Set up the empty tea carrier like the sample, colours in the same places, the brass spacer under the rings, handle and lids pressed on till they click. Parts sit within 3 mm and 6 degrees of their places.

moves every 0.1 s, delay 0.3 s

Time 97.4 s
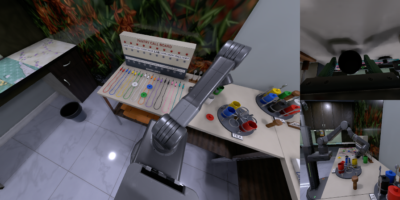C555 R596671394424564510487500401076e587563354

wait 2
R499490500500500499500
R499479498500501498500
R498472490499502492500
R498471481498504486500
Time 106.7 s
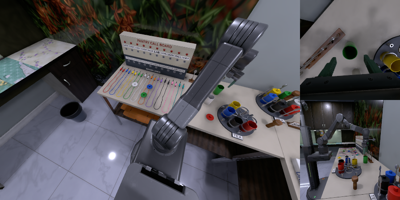C555 R644644390500600500554500416075e576541345

hold
R499509500
R499520500
R499530500
R499533500
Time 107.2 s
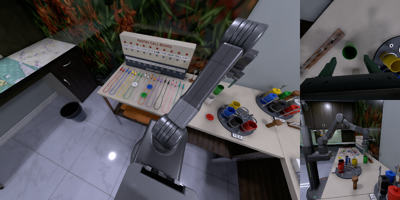C555 R644644390500600500554500416075e576541345

R499527500
R499518500
R499509499
hold
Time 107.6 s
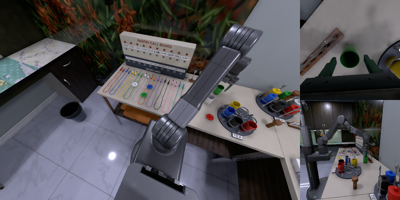C555 R644658390500600500554500416075e579546348

hold
R499498500500500500465
hold
hold
hold
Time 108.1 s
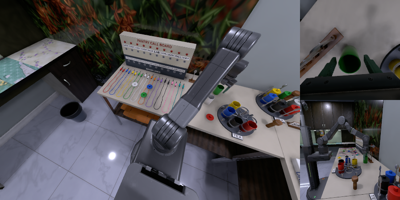C555 R644661390500600500554500416075e580549349

hold
hold
hold
hold
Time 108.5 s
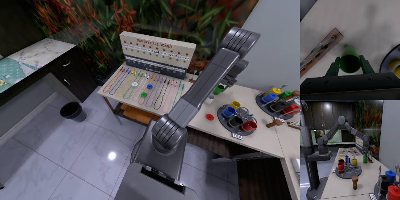C555 R644661390500600500554500416052e581549349

R499489499
R499477499
R501465496
R504459491
R508460483
R512466475
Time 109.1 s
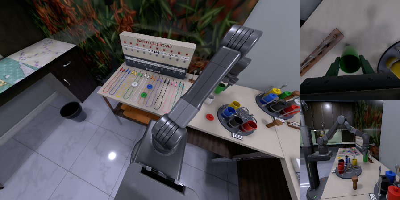C555 R644655390500600500554500416052e579547348

R517474466
R521481460
R524487456
R525490453
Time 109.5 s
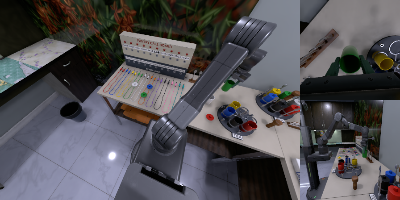C555 R648641383500600500554500416052e578539341

R526491452
R525491452
R524493454
R522496458
